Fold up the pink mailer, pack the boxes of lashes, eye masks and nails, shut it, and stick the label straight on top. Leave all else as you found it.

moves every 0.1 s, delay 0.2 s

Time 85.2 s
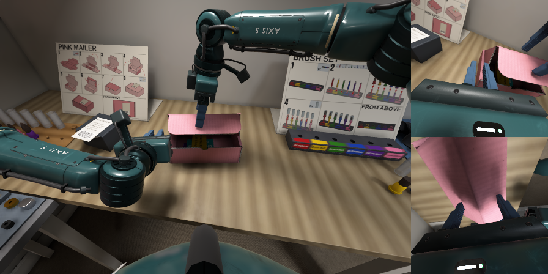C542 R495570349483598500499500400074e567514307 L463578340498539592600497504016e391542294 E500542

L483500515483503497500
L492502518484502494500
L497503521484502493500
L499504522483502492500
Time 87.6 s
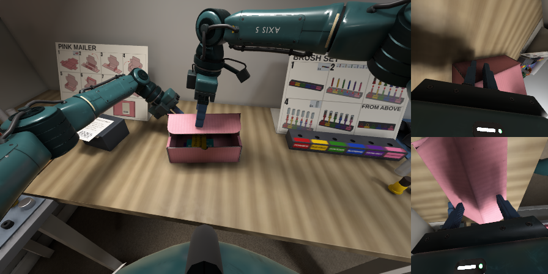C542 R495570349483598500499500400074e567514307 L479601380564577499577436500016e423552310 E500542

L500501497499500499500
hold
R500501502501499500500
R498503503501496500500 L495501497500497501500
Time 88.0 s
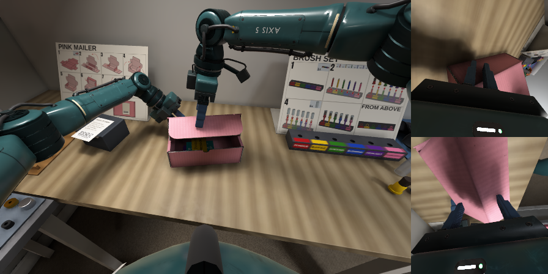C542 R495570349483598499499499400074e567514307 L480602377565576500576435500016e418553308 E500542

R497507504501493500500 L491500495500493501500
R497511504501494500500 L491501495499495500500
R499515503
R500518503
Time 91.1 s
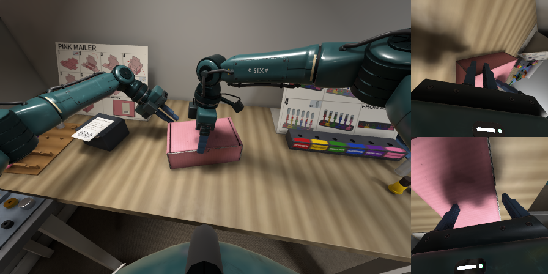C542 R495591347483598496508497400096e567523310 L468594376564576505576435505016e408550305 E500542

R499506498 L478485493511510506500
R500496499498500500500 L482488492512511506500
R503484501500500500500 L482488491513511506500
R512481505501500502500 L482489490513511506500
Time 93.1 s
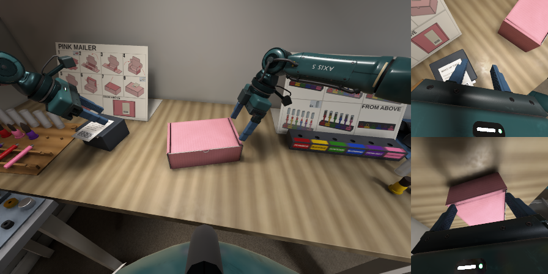C542 R526587358463593494508497400110e592530303 L419577356544580541553514416053e371543266 E500542

L477498491513511506500
L478498491513511506500
L478498491513511506500
L478498491513511506500
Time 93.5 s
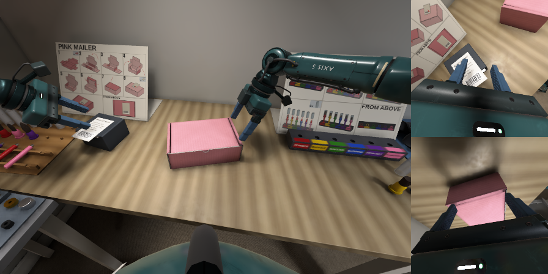C542 R526587358463593494508497400110e593530303 L409575352544575549536535413053e367543255 E500542

L478498491513511506500
L479498492513511506500
L480500492513511506500
L484503493513511506500
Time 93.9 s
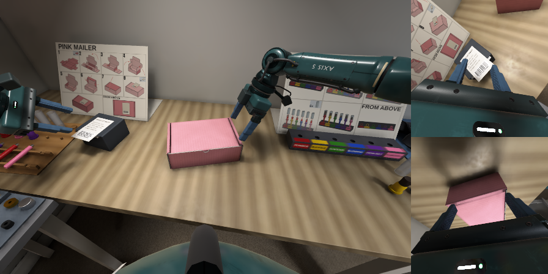C542 R526587358463593494508497400110e593530303 L399575348546569556517555418053e365542245 E500542

L487506495513511506500
L491510498513511506500
L495514500513511506500
L500517503513511506500
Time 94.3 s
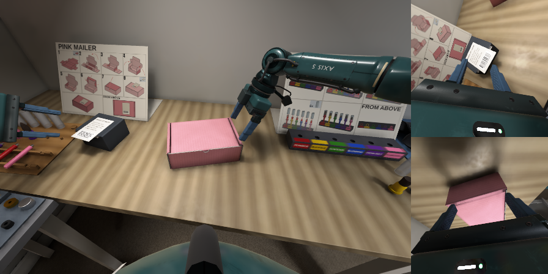C542 R526587358463593494508497400110e593530303 L392576346550562561498571429053e364541239 E500542

L502519504512510506500
L502512503508506504500
L501504501
hold
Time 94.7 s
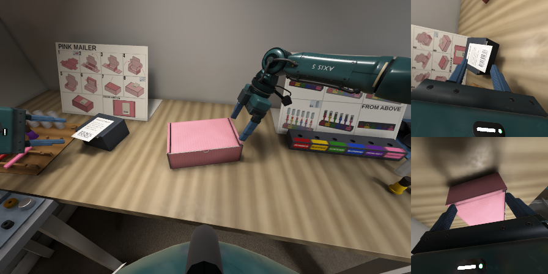C542 R526587358463593494508497400110e593530302 L392584347555555563482581445053e364542239 E500542

hold
L506509509500501500500
L512517517
L512516517
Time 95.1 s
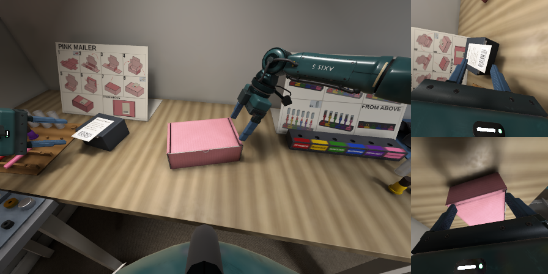C542 R526587358463593494508497400110e593530303 L392584347555554564481582446053e364542239 E500542

L508509511
L504504504
hold
hold
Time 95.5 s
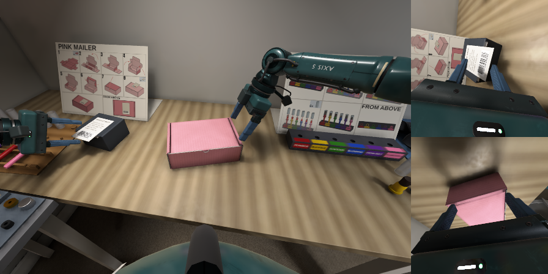C542 R526587358463593494508497400110e593530303 L397590354555554563481582446053e365545246 E500542

L500500500500500500460
L500500500500500500460
L500500500500500500460
L500500500500500500460
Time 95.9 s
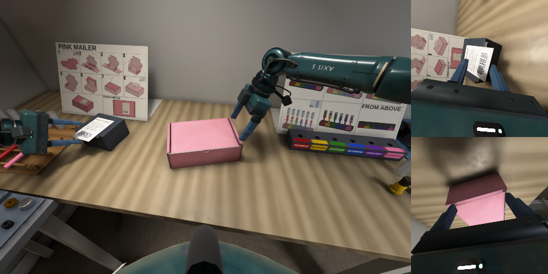C542 R526587358463593494508497400110e592530303 L397590354555555563481582446045e365545246 E500542

hold
hold
hold
hold
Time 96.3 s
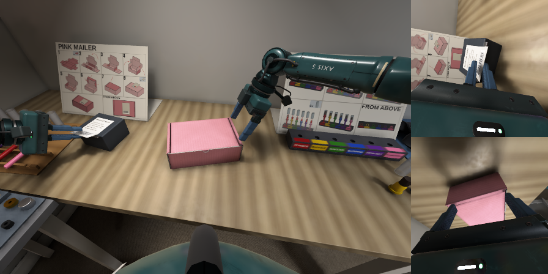C542 R526587358463593494508497400110e592530303 L397590354555555563481582446009e365545246 E500542

hold
hold
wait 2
R497505503500496500500 L500495501
R495510506500492500500 L501487503
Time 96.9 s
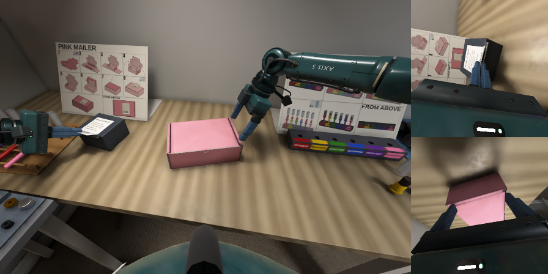C542 R526587358463593494508497400110e592530303 L397590354555554564481582447000e365545246 E500542

R495512504 L502478505
R499512501 L503472508
R501515500 L504463512e501494510
R501519499 L507458516e502493514
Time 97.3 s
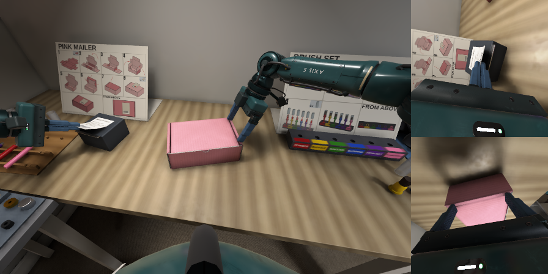C542 R525591360463593492515498401110e589532305 L398583355555554563481582446000e365545247 E500542

R501519499 L515460514500499500500
L525468511499497500500
L537483505499495500500
L547497500500493500500
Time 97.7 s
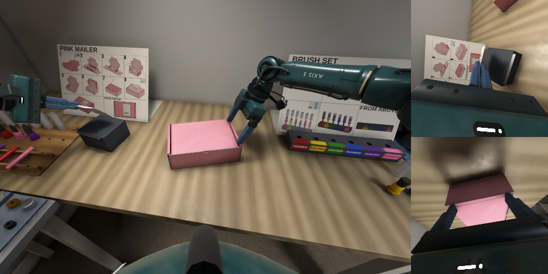C542 R524592361462592495515500401109e590534305 L403567361554554564482582446000e366543252 E500542

L550504498500492500500
L552505497500492500500
Re495507503 L552505497500492500500e505496517
L551504498500492500500e507496523
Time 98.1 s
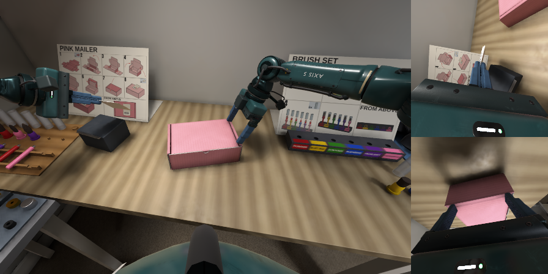C542 R524592361462592495515500401109e590534305 L423565360547555569487582444000e367543255 E500542

L551504498500492499500e510498529
L550506497499492499500e514499534
L551505497499492500500
L551505498500492500500
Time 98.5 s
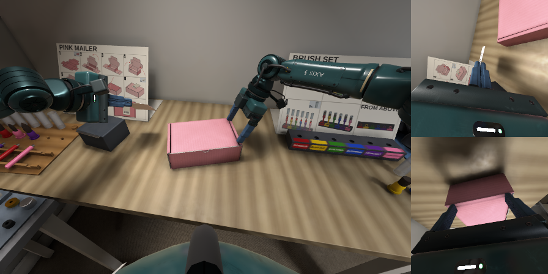C542 R524591361462592495515500401109e590533305 L446565358539554574494582443000e370541265 E500542

L552505497500492499500
L552505497499492499500
L551504497499493500500
L551505497500493500500e549499543
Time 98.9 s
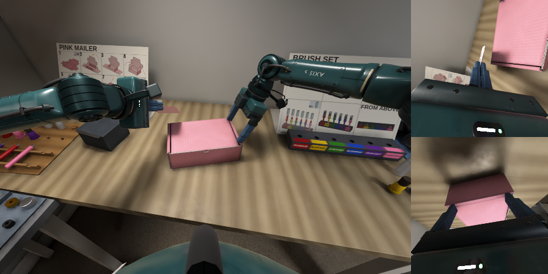C542 R524591361462592495515500401109e590533305 L469567355530554578501582443000e381542284 E500542

L551505496500492500500e555498540
L547504497500493500500e554499532
L529504499499496500500
hold
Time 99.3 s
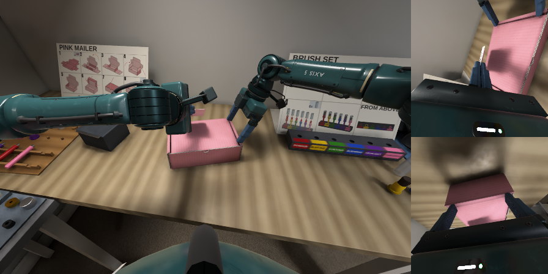C542 R524591361462592495515500401109e590533305 L491568353521554581507582443000e403542303 E500542

hold
hold
hold
L500502502500500500500
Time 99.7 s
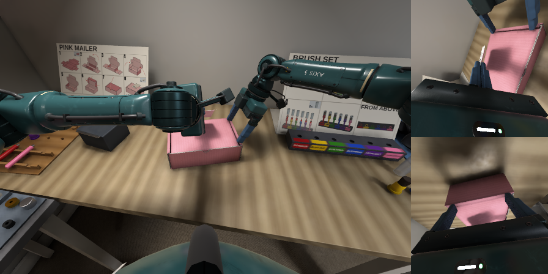C542 R524591361462592495515500401109e590533305 L496568353519555582508582443000e411542307 E500542

L500505502
L500511503
L500515504
L500516504
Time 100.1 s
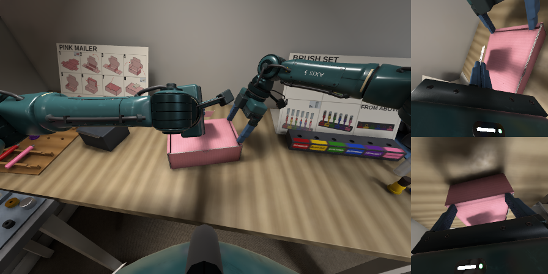C542 R524591361462592495515500401109e590533305 L496570353519554582508582444000e411542307 E500542

L500516500
L501516496
L501517493
L502517493
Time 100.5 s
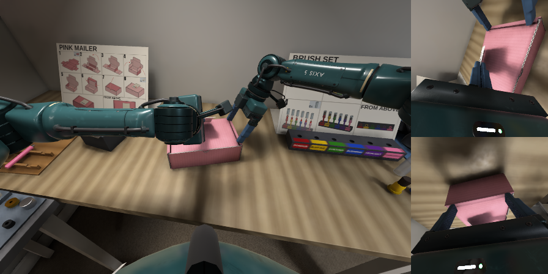C542 R524591361462592495515500401109e590533305 L496576352519554582508582444000e411546307 E500542

L502517493
L502517494
L501518496
L501519497e503506500
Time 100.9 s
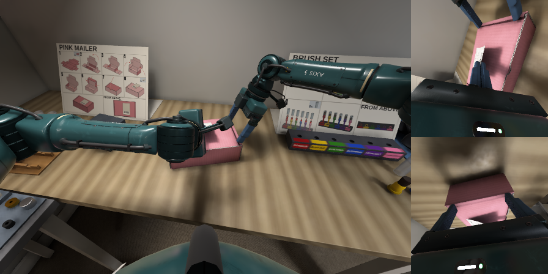C542 R524591361462592495515500401109e590533305 L496583348519554582508582444000e412550307 E500542

L501515498500499500514e502503501
Le501504500
L500503501499500500500
hold
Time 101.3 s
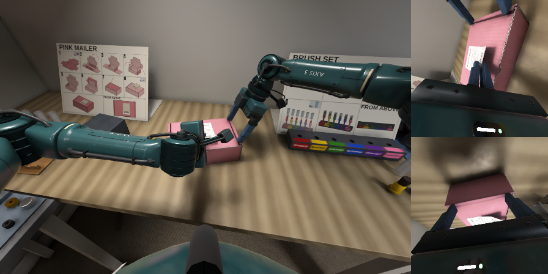C542 R524591361462592495515500401109e590533305 L497589346518554582509582444009e413553307 E500542

hold
hold
hold
L500501503
L500502504
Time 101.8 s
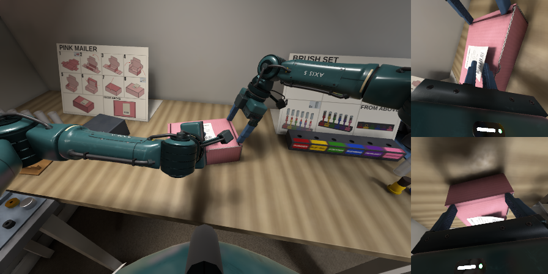C542 R524591361462592495515500401109e590533305 L497589346519554582509582443014e413554307 E500542

L500503504
hold
hold
L502501493
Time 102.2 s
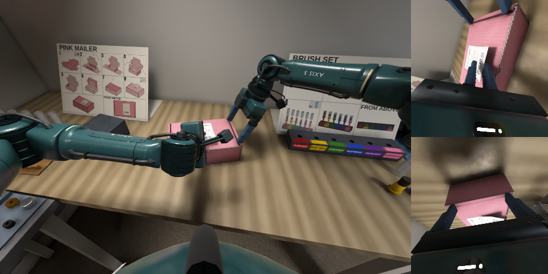C542 R524591361462592495515500401109e590533305 L497589347519554582509582443014e413554307 E500542

L503500484
L503500481
L503499484498500500500
L500491502492500499500
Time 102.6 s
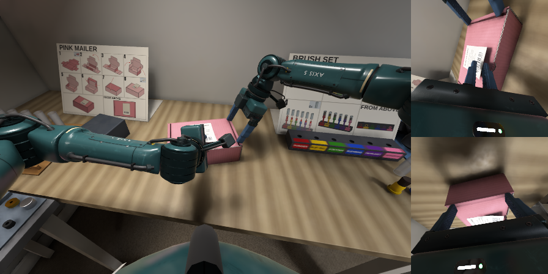C542 R524591361462592495515500401109e590533305 L497589342519554582509582444014e413554307 E500542

L497483521486500498500
L495489535483500498500e489483498
L495501543482500497500e494488499
L494506546482500497500
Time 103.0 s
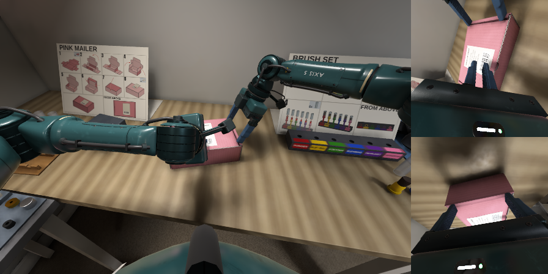C542 R524592361462592495515500401109e590533305 L497584345520565573510573433014e413552307 E500542

L493508545483500497486
L494515541486501498500
L495523536490501498500
L498521522495500499500
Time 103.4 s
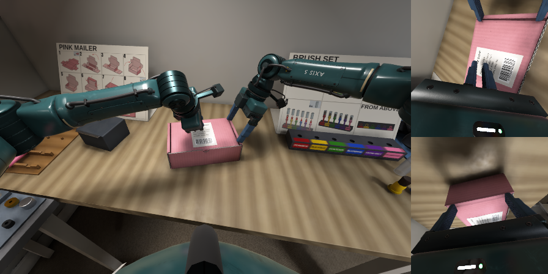C542 R524591361462592495515500401109e590533305 L494586364523581554513553416008e412548307 E500542

L499514507
L501508492
L503506482
L504507477
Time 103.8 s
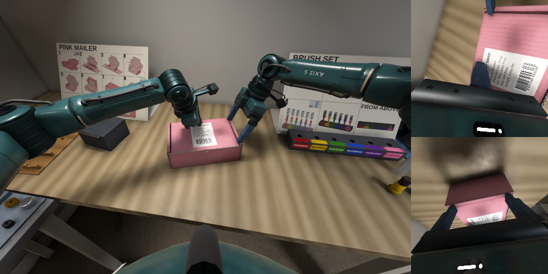C542 R524591361462592495515500401109e590533305 L493592371524584549514547413000e416551308 E500542

L504507476
L504507475
L504507475e495499498
L504507475
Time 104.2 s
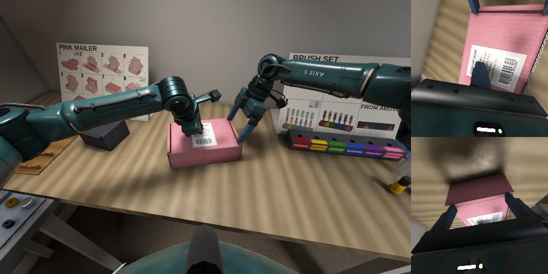C542 R524591361462592495515500401109e590533305 L495592361524583550514548413000e413551307 E500542

L505507475
L505507475
L504507476
L503507485
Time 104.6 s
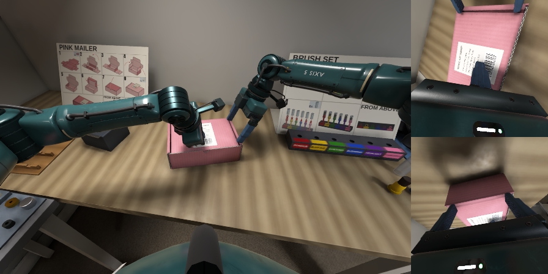C542 R524591361462592495515500401109e590533305 L496592351524583551514549414000e411551306 E500542

hold
L501506497
hold
R502516499 L501504498
R502505499 L501492498
R502492499 L500478498499500500540
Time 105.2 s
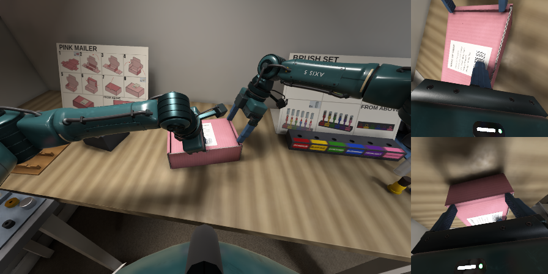C542 R524591361462592495515500401109e590533305 L497593346524583550514548413000e411552306 E500542

R501480498 L496466499500500500540
R501472498 L488463497499500500540
R505473495 L476470496500500500540
R510477492 L465481496500500500540
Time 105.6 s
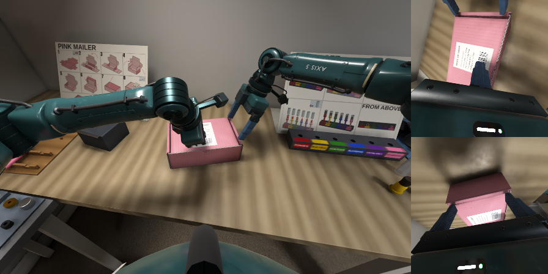C542 R525587360463593492515498401110e590531304 L496584345524584549513547413000e410547306 E500542

R513481489 L460488495500500500540e465493479
R515484487 L458491494500500500540e464494475
R518486485 L457492494500500500540
R519487484 L457492494500500500540
